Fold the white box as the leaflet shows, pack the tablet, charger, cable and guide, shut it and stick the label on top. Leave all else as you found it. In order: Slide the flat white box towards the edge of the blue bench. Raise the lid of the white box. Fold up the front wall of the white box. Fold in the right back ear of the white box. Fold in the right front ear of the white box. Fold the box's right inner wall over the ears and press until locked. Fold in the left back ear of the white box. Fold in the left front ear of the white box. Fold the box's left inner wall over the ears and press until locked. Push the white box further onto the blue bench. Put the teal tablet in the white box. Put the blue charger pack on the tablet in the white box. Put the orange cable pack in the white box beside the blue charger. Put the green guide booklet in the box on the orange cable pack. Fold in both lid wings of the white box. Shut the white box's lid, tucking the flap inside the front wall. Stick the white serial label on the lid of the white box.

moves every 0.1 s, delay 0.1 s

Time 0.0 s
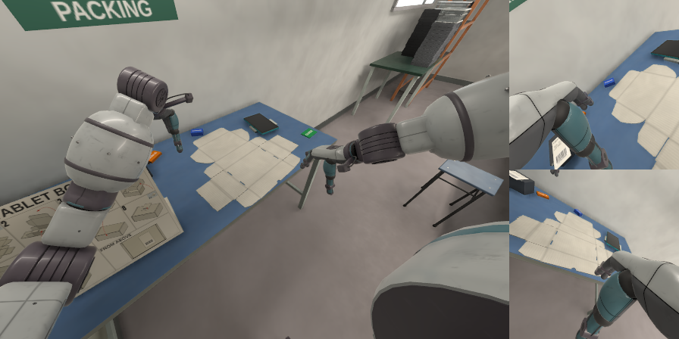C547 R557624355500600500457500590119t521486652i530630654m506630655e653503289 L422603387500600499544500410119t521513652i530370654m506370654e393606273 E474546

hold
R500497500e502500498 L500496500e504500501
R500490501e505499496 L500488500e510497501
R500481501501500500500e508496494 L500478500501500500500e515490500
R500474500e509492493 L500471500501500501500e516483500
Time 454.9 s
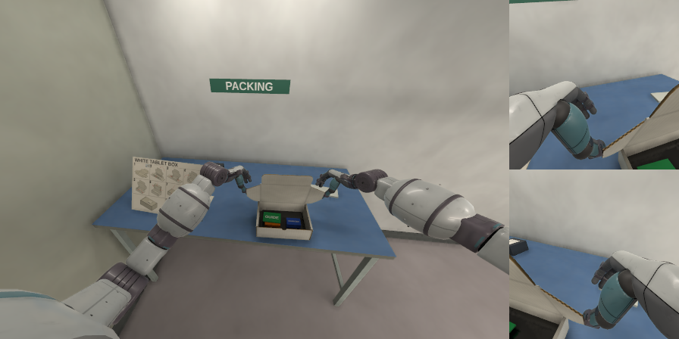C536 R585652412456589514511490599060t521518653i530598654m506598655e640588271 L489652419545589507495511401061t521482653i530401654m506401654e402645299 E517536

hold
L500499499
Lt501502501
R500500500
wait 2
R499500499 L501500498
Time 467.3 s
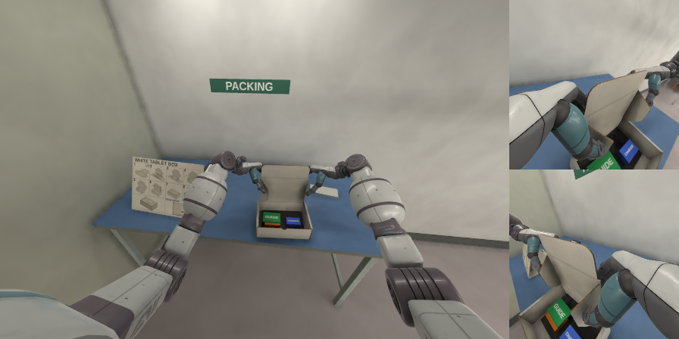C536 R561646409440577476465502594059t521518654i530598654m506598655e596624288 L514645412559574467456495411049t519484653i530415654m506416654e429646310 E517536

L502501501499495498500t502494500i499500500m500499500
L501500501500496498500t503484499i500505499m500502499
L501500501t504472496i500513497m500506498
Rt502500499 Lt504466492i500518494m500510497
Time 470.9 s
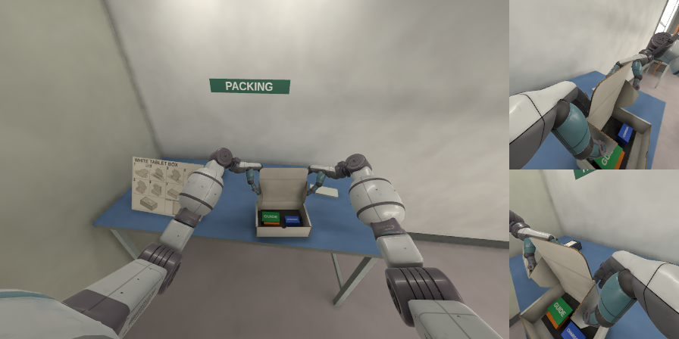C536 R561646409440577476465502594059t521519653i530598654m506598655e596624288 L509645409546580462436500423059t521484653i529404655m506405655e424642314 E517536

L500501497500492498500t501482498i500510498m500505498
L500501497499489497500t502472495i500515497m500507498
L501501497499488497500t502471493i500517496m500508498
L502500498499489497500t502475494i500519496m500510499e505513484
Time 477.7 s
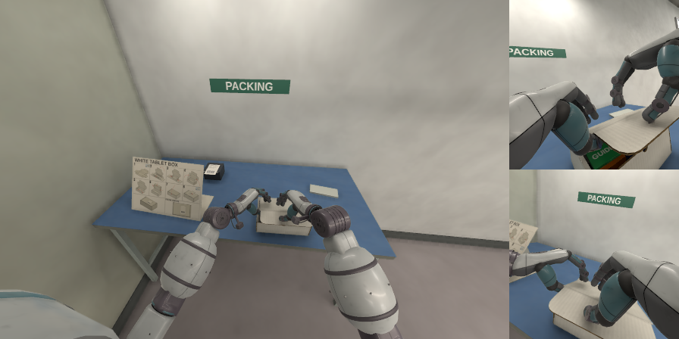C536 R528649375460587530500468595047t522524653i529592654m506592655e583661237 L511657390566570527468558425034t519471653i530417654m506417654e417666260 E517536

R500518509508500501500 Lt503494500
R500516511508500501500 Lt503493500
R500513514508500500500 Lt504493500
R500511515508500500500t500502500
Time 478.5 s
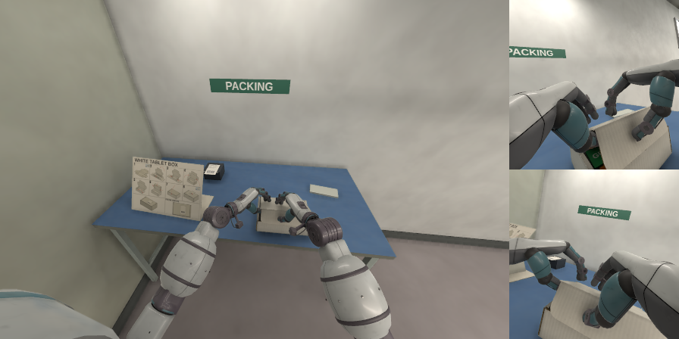C536 R528657383459580544500451587054t521517654i529592654m506592655e581663232 L511657391566570527468558426027t520465653i530417654m506417654e416666261 E517536

Rt501511499 Lt506499500
Rt501512499 Lt506500500
Rt501512499 Lt506501500
R499502501t501513499
R499502499t501513499 Lt507502500
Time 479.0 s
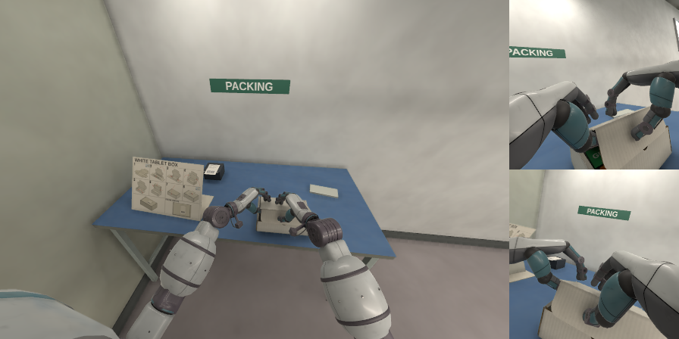C536 R528657383459580545500451587052t521519654i529592654m506592655e581663232 L511657391566570526467559426027t520464653i530417654m506417654e416666261 E517536

R499500496500502500500t501512499
R499498493499503500500t501511499 Lt507502500
R499495491497505500500t502509499 Lt506501501
R500493491494507501500e484505497
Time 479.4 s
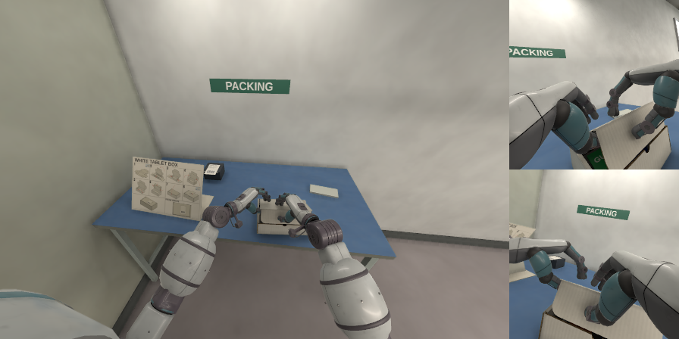C536 R528656381460580544501452588045t520526653i529592654m506592655e579664230 L511657391566570526467558426030t522467653i530417654m506417654e416666261 E517536

R501493493494507501500t502504499e492502501
R501495496496506500500t501501500e500500502 Lt503498500
R501498499t501499500
Rt501497500 Lt501497499
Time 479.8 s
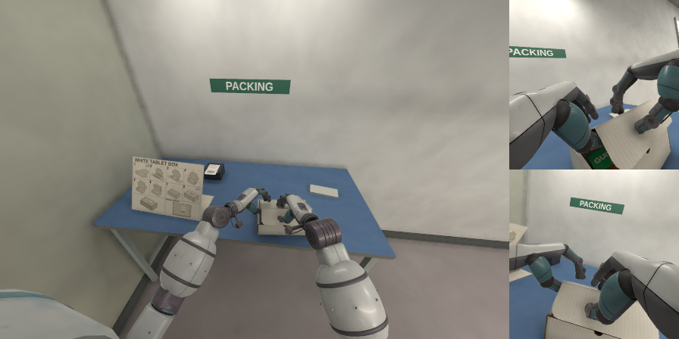C536 R528654377464583542510459591041t522531652i529592654m506593655e576665230 L511657390566571526468558425032t525469654i530417654m506417654e417666261 E517536

Rt500496500
R500501500t500496500 Lt500497499
Rt499496501 Lt499497500
Rt499496501
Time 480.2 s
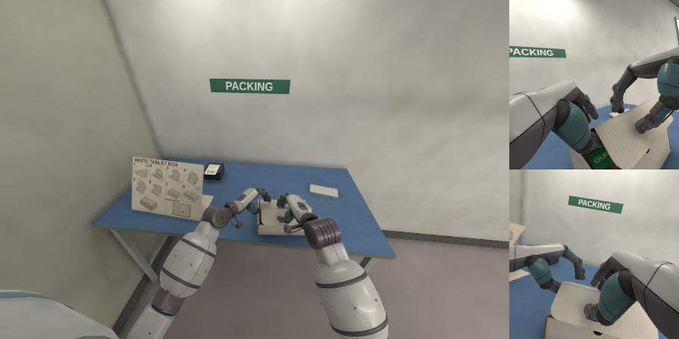C536 R528653377464584542511459591044t523528652i529592654m506592655e576665230 L511657390566571526468558425031t524468653i530417654m506417654e417666260 E517536

Rt499496501 Lt498499500m500501500
R500500501 L500500501500501499500t498500499i500503500m500504500
R500499502500499500500t499498500 L500500502499503498500m500505500
R500498503500498500500t499498500 L500499503499506497500t499500500i500504500m500505500
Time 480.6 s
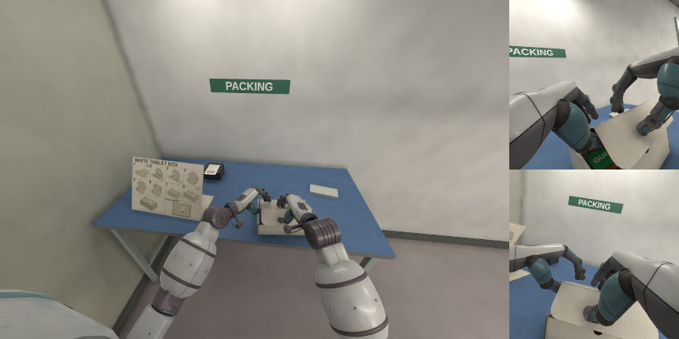C536 R528653377464584542511459591047t522524653i529592654m506592655e576665230 L511657390566570526468558425031t522469653i530417654m506418654e416666261 E517536

R500497504501497500500 L499497503498508495500i500504500
R501496504501497500500 L498497504498509494500t500496500i499500500m500500499
R501495504501497500500 L499496504498510494500t501486497i500505498m500502499
R501495504501496500500t498501500 L499496504498510494500t502474493i500512496m500506498
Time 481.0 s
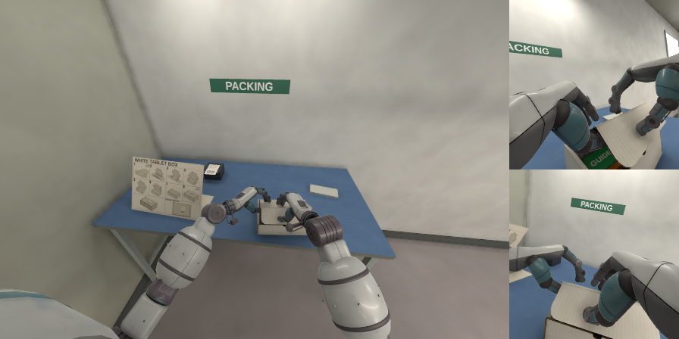C536 R528652378463583541507459591049t522522653i529592654m506592655e579664232 L511656391573566517464559428028t521471654i530422654m506423654e409662267 E517536

R500497504502496500500 L499497504498510494500t503467489i500517494m501509497
R500500505503497500500 L499497503498507495500
R500503505504499500500t498501499 L498497502499505496500t501485495i500511497m500506499
R500506505506499500500 Lt500488496i500510497m500504499
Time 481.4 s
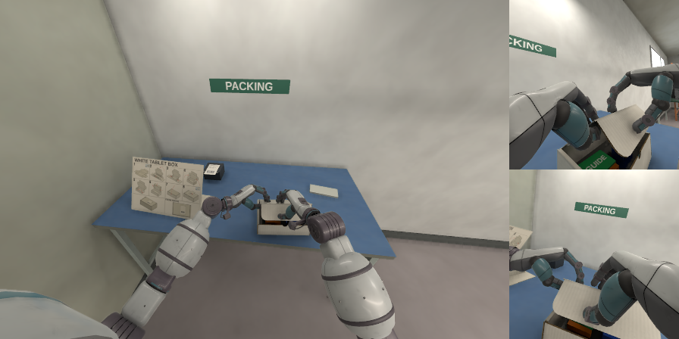C536 R528650380461582541503457590049t522523654i529592654m506592655e582662234 L511654391580560505459560431004t523454650i530429652m506428652e407660273 E517536

R500508505507500500500t498502499 L499498500t500490497i500507498m500504499
R500509506507500500500t498502500 Lt500494498i499504499m500501500
R500508507507500500500 Lt499499500i500501500m500499501
R501507507507500500500 Lt499501501i500499501m500498501
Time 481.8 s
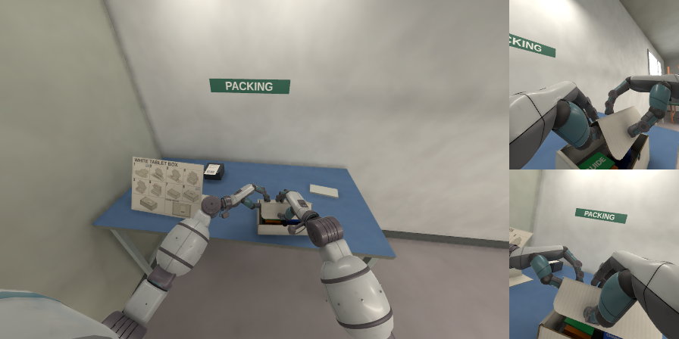C536 R528652383461579548502449586048t521523653i529592654m506592655e582663232 L511654392581559503459560432005t523455651i530429652m506429653e408660274 E517536

R500506506506500500500 Lt499503501i500498501
Lt499501501i500500501m500501501
hold
Lt500499500i500501500m500501500
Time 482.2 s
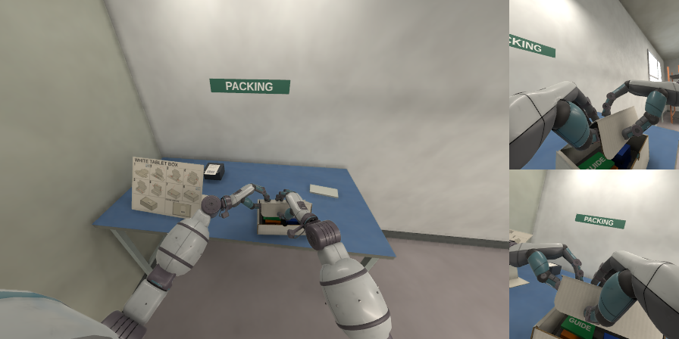C536 R528654385461575553502443582047t521524653i529592654m506592655e582663231 L511653392581559503459560432012t521460653i530428654m506428654e408660274 E517536

Lt501499500i500499500
Lm500499500
Lt501500500
Rt498500501 Lt500499499i500499500
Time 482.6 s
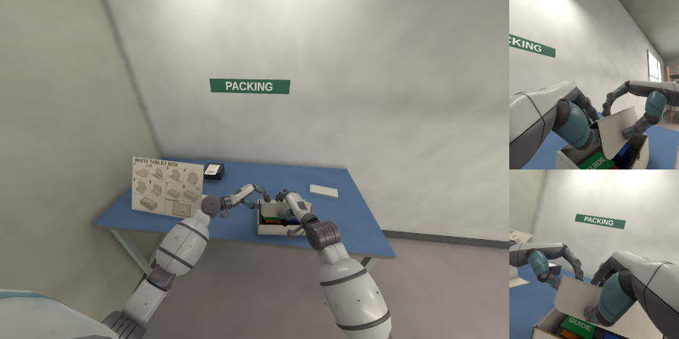C536 R528654385461575553502443582047t521524653i529592654m506592655e582663231 L511653391581559503459560432013t521461653i530427654m506428654e408660274 E517536

L501501502
hold
L500501501t500499500
Rt499499500 Li500496500m500495500
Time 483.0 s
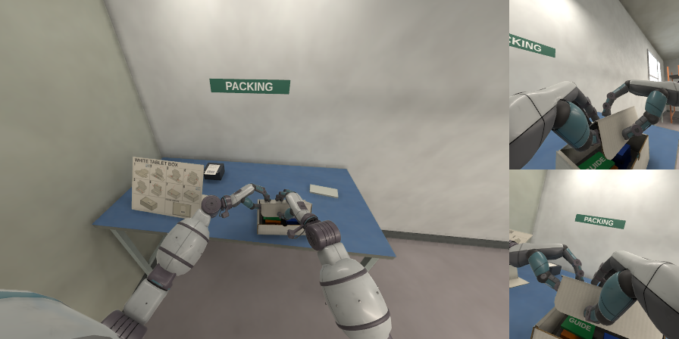C536 R528654385461575553502443582047t521525654i529592654m506592655e582663231 L511654392581559503459560432015t522463653i530426654m506428654e408660275 E517536

hold
Lt500497500
R501502501t499499499 L501501500
R501504500501501500500 L501502499502500500500
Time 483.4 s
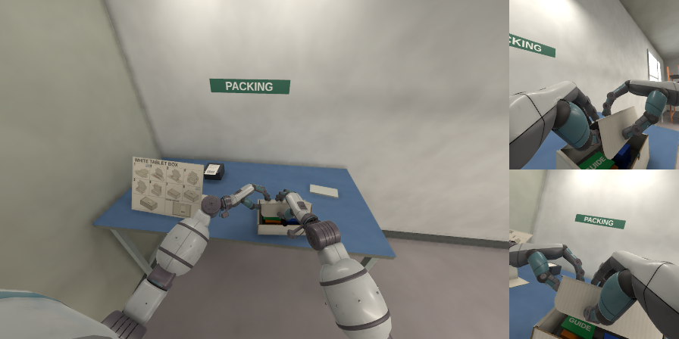C536 R528654385461575553502443582047t521524654i529592654m506592655e582663231 L511654392581559503459560432019t522463653i530423654m506423654e408660275 E517536

R500507499502501499500 L500505497504500500500
R500510497504501499500t498498500 L500508495506500500500t499497500
R501512495504501499500 L501509494508500500500
R501514495504501499500 L501510494509500500500
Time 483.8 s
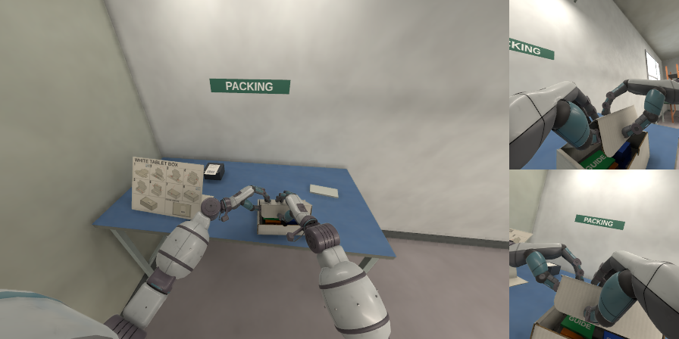C536 R528656384462574555502441581047t522524653i529592654m506592655e581664228 L511656390581559506458564435018t522462654i530423654m506423654e409661272 E517536

R501514496505500499500 L501511494509500500500
R501514497505500500500 L501511495508500500500t500498499
R501512498 L501509496507500500500
R501508500502500500500t498500500 L501506498
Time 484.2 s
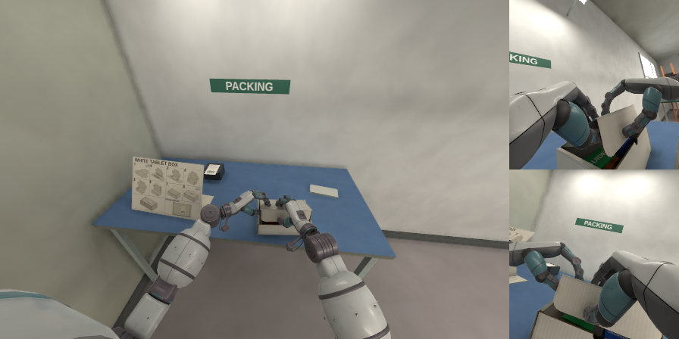C536 R528661382463571560502436577049t522523653i529592654m506592655e581665223 L511660388581557514458572444018t521461654i530422654m506423654e413664266 E517536

R500505501 L501503499502500500500t501498499
Rt498501500 L501502500i500501501
Rt497502500
Lt501499500
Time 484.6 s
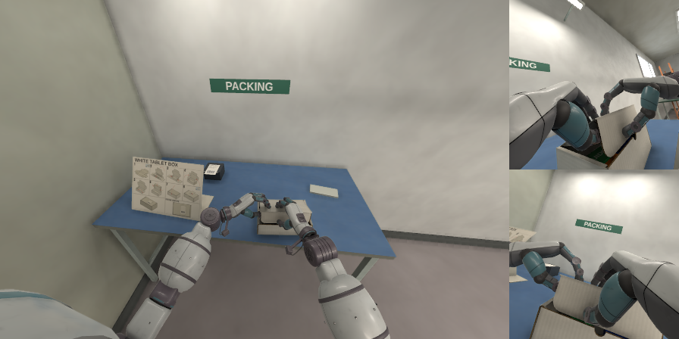C536 R528662382463570561502435576049t522522653i529592654m506592655e581665222 L511661387581557516459574447018t521461653i530422654m506423654e414665264 E517536

Rt497503500m499500499 Lm499500501
Lt501502500i500497500m499496501
Lt501506500i500492500m500491501
R501501501499500499500t497503500 L501500501t501508500i500490500m500491500
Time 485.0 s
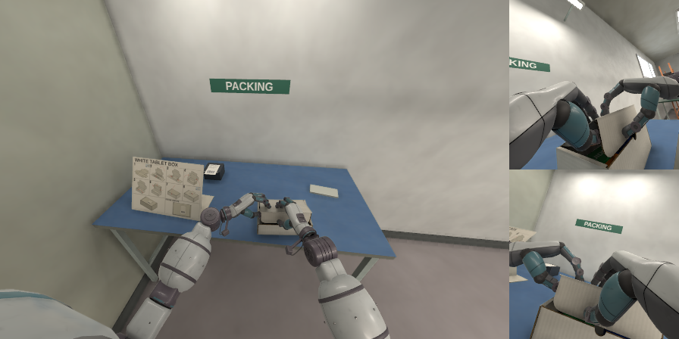C536 R528663382463570561502435576049t521523653i529592654m505592654e581665222 L511661387581557516459574447021t521463653i530421655m505421655e414665264 E517536

R501501502497501499500 L501499502t501507500i500494500m500496500
R501501502497501500500m500500501 L500499502t501505499i500499499m500499499
R500502502496501500500 L500499502
R501502502496500499500 L499499502i500501500
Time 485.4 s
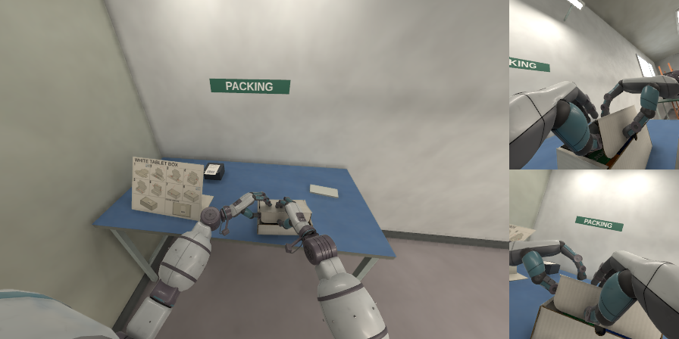C536 R528663382463572559503438578048t521523654i529592654m505593654e580666222 L511661388581557516458574447037t521472653i530415654m505414655e414664265 E517536

R501502502497500499500 L496499502t502499500
Rt498503499m500498500 L491499502t502497500
R501502501498501500500 L484500501t501496501
Rt499503499 L480500501499500500500t500496501
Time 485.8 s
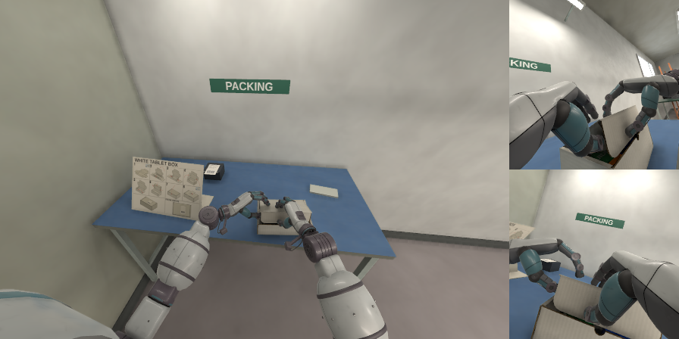C536 R528663382464574557502440580049t521523654i529592654m506594655e579666224 L508660388581557516458574447037t522473653i530415655m505414654e413664265 E517536

Rm500497500 L480500501497499502500
L482498500494499506500t499499500
Rt499505499m500496500 L485498498490499509500
Rm500496500 L486497497487499511500
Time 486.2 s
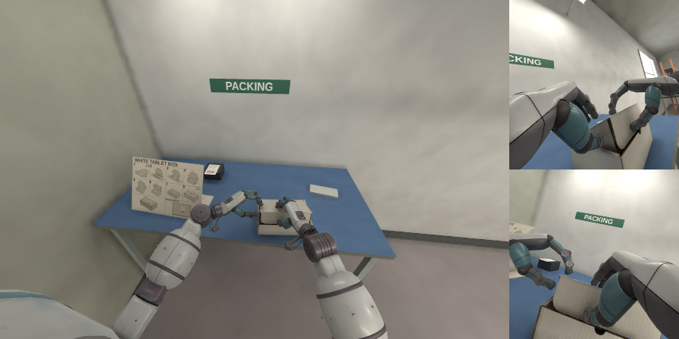C536 R528663382464575556503441581050t521522653i529592654m506594655e578666224 L500660388577562513455568442034t522469653i530415655m505414654e406662265 E517536

L488497496486499512500
L488496497487499512500
Rm500495499 L490497498488499510500
Rt499506499 L493498499490499508500
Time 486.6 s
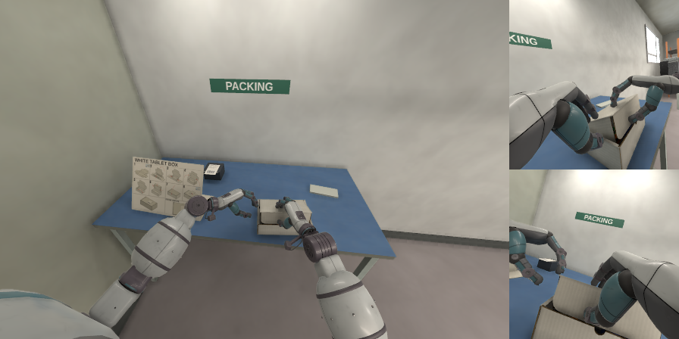C536 R528663382464575556503441581050t521522653i529592654m506594655e578666224 L494659386565576501446547430034t522469653i530415655m505414654e390653272 E517536

Rt499506500 L496499499494499505500
L498499500498499503500
Rt499507500m500495499
Rm500494499
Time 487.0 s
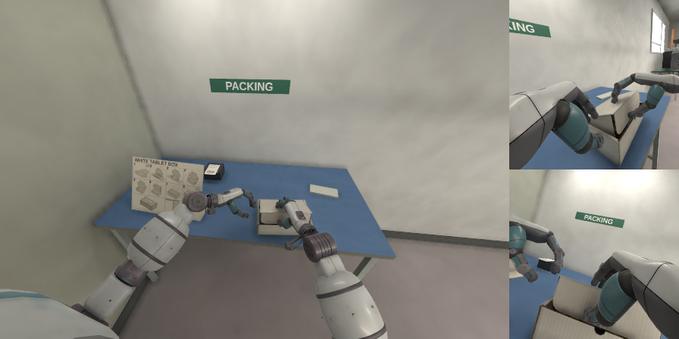C536 R528663382464575556503441581050t521522654i529592654m506594655e578666224 L492659385559580496445537426034t522469653i530415655m505414654e386649275 E517536

Rt499507499
hold
R500502502498500499500 L497498499t499497500i500504500m500503500
R501502502496500499500t499507499m500494499 L492495495499499502500t499495500i500505500m500505500
R502502502492501498500m500494499 L484490490500498505500
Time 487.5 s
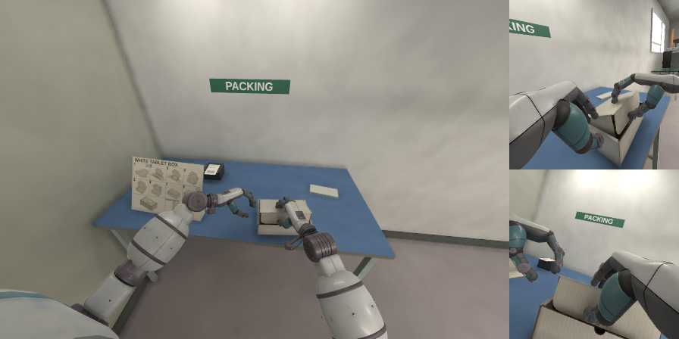C536 R528663382465575556502441581049t521523654i529592654m506593655e578666224 L491659385559580496445538426033t522469653i530416655m505415654e385649275 E517536

R502502503487502497500 L474483484500497509500t501494499i500504499m500501500
R502502503484502496500m499494499 L466478480500496511500t500499500i500501500m500501500
R501502500483503495500t500507498e499494525 L462475478500495512500
R501505497483504493500e508491525 L462476477500495512500i500499500
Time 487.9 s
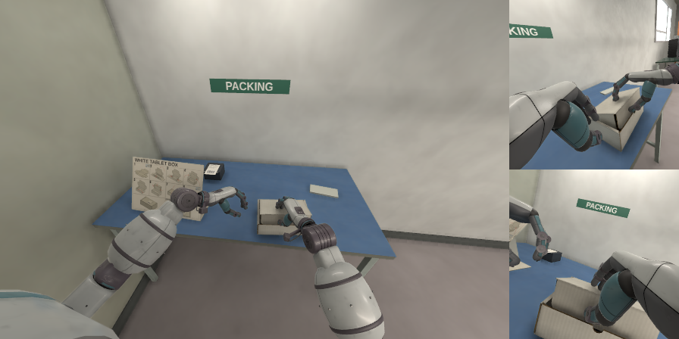C536 R529663382469584544502454589048t520523654i529592654m507592654e577665230 L481652379550587499444531423022t522463653i530421654m505419654e374643271 E517536

R501505494484504491500e511490525 L462474477500495513500e467474487
R500508492485503490500t501505499 L462475477499495513500e469473488
R498509493486503490500t501501500 L462475477499495513500e469471488
R496508495486502490500t500496501e498492525 L466478479499496511500e473473490
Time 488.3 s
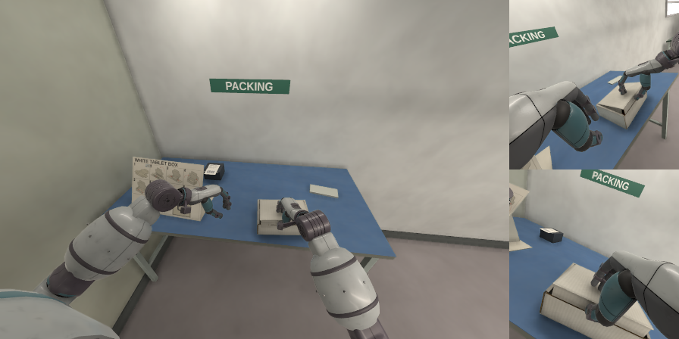C536 R529666379481595525502475597041t521529652i529592654m506590654e580662240 L463642369533594503446521419024t521464653i530420654m506419654e360632265 E517536

R496509496487502491500t500495501e508488527 L473483484499497509500e480479492
R498509498490501492500t500495501m500499500e512487523 L483489490500498506500
R500507499493500495500m500501500e507492515 L492495496
R500505499496500498500e501497508 L498499499499500502500
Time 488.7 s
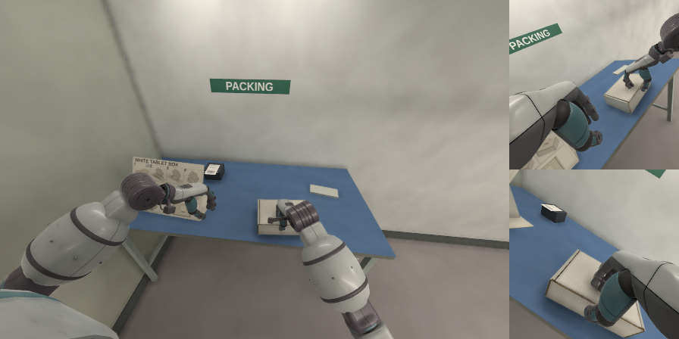C536 R529669376495599509503491600044t521525653i529592654m506588654e582657250 L451634362520598505448515416024t521464653i530420654m506419654e351623260 E517536

R500503499498500499500m500502501
R500501500m500502501
Ri501500500m500503501
hold
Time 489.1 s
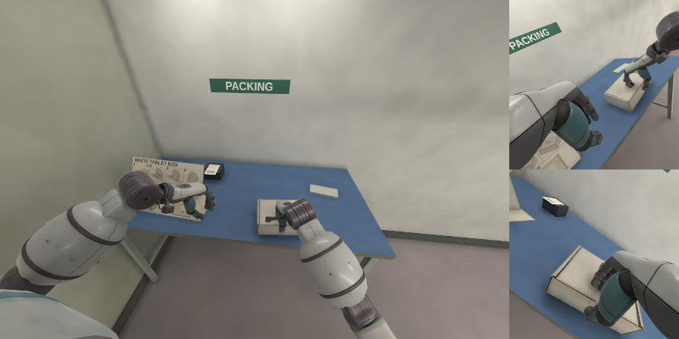C536 R529670376497600505503495600046t521524653i529592654m506589654e582656252 L450634362519598504448513416024t521464653i530420654m506419654e350622261 E517536

Rm500504501
hold
Rm500504501
R500503501m500504501
Rm500505501
R500504500m500505502
Rm500505502
Ri499499501m500505502
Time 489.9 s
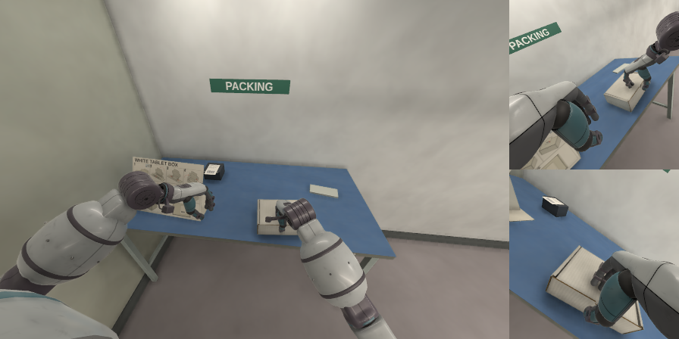C536 R529670376497600506503494600048t521524653i530593654m506591654e582656252 L450634362519598504448513416024t521464653i530420654m506419654e350622261 E517536

hold
Rm500505502
R500505501m500505502
R500504501
R500501501
R500496501i500499499
R500489501500500501500
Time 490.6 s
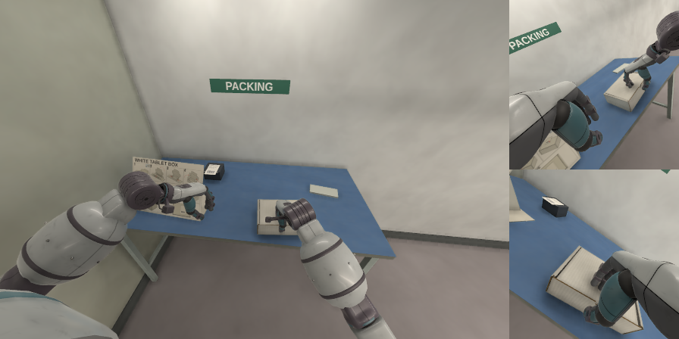C536 R529670376497600506503494600048t521524653i529592655m506592655e582656252 L450634362519598504448513416024t521464653i530420654m506419654e350622261 E517536

R499480502502500503500t500503500i500494499m500496499
R498472502506499505500t500505500i500495500m500492498
R497468502508499507500
R496470502509499508500t500504500i500496500m500494499
